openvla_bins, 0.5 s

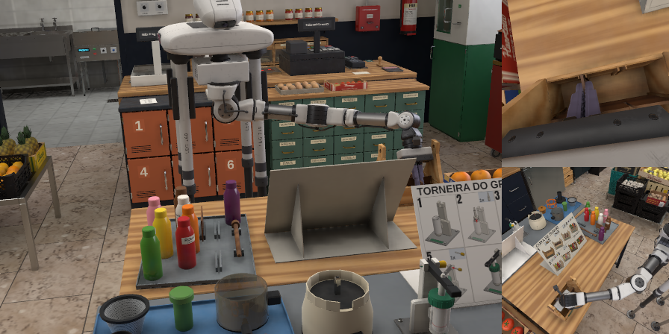R 583 55 1942, 11 98 -19, -99 9 -12, 3. Base. Camera 776, -4 -94 -33

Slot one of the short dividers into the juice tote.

128 128 128 128 128 129 37 128 128 128
